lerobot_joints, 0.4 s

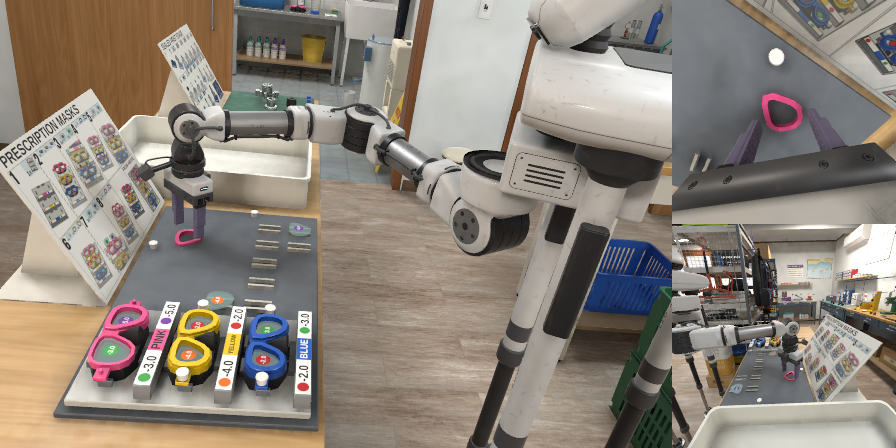R joints 40 98 -91 81 -82 90 -25, 831 7 43, 0 0 -100, 91 -42 0, 65. Torso joints 593. Base. Camera 252 901 619, 25 -85 -46, -94 -33 11
{"j1.pos": 40.0, "j2.pos": 97.7, "j3.pos": -91.1, "j4.pos": 80.9, "j5.pos": -82.2, "j6.pos": 90.2, "j7.pos": -24.5, "grip.pos": 59, "t1.pos": 593.4, "forward.pos": 0.0, "left.pos": 0.0, "turn_left.pos": 0.0}

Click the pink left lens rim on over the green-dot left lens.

{"j1.pos": 40.1, "j2.pos": 95.7, "j3.pos": -91.2, "j4.pos": 81.4, "j5.pos": -84.1, "j6.pos": 89.7, "j7.pos": -24.2, "grip.pos": 42, "t1.pos": 594.3, "forward.pos": 0.0, "left.pos": -0.1, "turn_left.pos": 0.0}
